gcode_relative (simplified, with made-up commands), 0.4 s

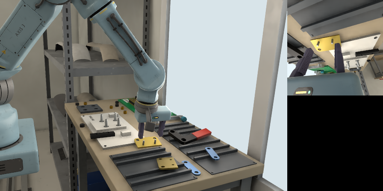R 481 -207 41, 0 21 -98, -100 8 1, 55. Base. Camera 160 -897 352, 41 88 -24, 91 -42 3

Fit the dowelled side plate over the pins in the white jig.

G91 G1 X3.0 Y4.1 Z-12.7 A0.0 B0.0 C-0.5 S54.8
